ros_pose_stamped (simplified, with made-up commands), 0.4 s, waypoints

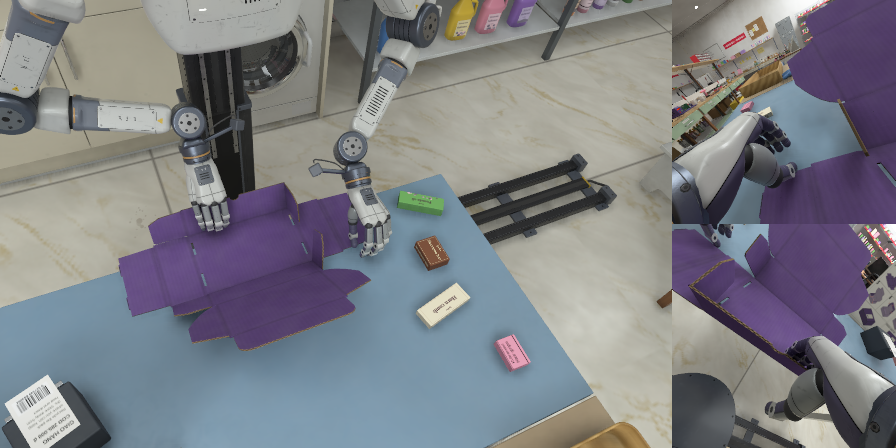R 170 -92 845, -5 0 -100, 100 -2 -5, 68, tips 15 5 124, 21 88 126, 4 88 125, -12 88 121, -28 90 109. L 385 174 842, 35 -21 -91, -93 -15 -33, 25, tips 16 -28 125, 21 -67 125, 4 -67 125, -13 -68 122, -28 -70 109. Base. Camera 916 -237 1856, -49 31 -81, 42 90 9
right_pose: {position: {x: 0.1699, y: -0.0920, z: 0.8446}, orientation: {x: -0.714, y: -0.700, z: 0.018, w: 0.018}}
right_gripper: {position: 0.0677}
right_thumb: {thumb_x: 0.0150, thumb_y: 0.0054, thumb_z: 0.1244}
right_index: {index_x: 0.0213, index_y: 0.0879, index_z: 0.1257}
right_middle: {middle_x: 0.0041, middle_y: 0.0882, middle_z: 0.1255}
right_ring: {ring_x: -0.0124, ring_y: 0.0883, ring_z: 0.1214}
right_little: {little_x: -0.0277, little_y: 0.0904, little_z: 0.1087}
left_pose: {position: {x: 0.3849, y: 0.1738, z: 0.8419}, orientation: {x: -0.730, y: 0.651, z: -0.204, w: 0.041}}
left_gripper: {position: 0.0245}
left_thumb: {thumb_x: 0.0156, thumb_y: -0.0278, thumb_z: 0.1245}
left_index: {index_x: 0.0214, index_y: -0.0673, index_z: 0.1250}
left_middle: {middle_x: 0.0042, middle_y: -0.0674, middle_z: 0.1249}
left_ring: {ring_x: -0.0127, ring_y: -0.0680, ring_z: 0.1217}
left_little: {little_x: -0.0278, little_y: -0.0700, little_z: 0.1094}
base: {forward: 0.0000, left: 0.0000, turn_left: 0.000}

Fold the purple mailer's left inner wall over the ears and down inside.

right_pose: {position: {x: 0.1884, y: -0.0864, z: 0.8460}, orientation: {x: -0.718, y: -0.696, z: 0.018, w: 0.018}}
right_gripper: {position: 0.0796}
right_thumb: {thumb_x: 0.0150, thumb_y: -0.0016, thumb_z: 0.1245}
right_index: {index_x: 0.0213, index_y: 0.0950, index_z: 0.1258}
right_middle: {middle_x: 0.0041, middle_y: 0.0953, middle_z: 0.1255}
right_ring: {ring_x: -0.0124, ring_y: 0.0959, ring_z: 0.1215}
right_little: {little_x: -0.0277, little_y: 0.0963, little_z: 0.1060}
left_pose: {position: {x: 0.3911, y: 0.1768, z: 0.8746}, orientation: {x: -0.729, y: 0.652, z: -0.204, w: 0.041}}
left_gripper: {position: 0.0268}
left_thumb: {thumb_x: 0.0141, thumb_y: -0.0268, thumb_z: 0.1240}
left_index: {index_x: 0.0214, index_y: -0.0674, index_z: 0.1250}
left_middle: {middle_x: 0.0043, middle_y: -0.0675, middle_z: 0.1249}
left_ring: {ring_x: -0.0127, ring_y: -0.0674, ring_z: 0.1217}
left_little: {little_x: -0.0278, little_y: -0.0701, little_z: 0.1094}
base: {forward: 0.0000, left: 0.0003, turn_left: 0.000}
